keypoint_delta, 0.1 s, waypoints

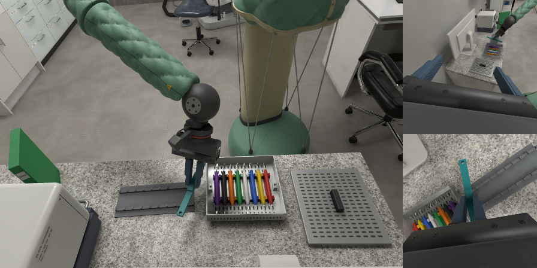R -68 558 335, -17 87 -47, -94 0 35, 14. L 639 199 342, -86 37 -36, -25 31 92, 110. Base. Camera 643, -6 75 66, 100 8 0

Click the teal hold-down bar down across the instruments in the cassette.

R534499497461500513492500511 L501501500499499500499499501 B500500501
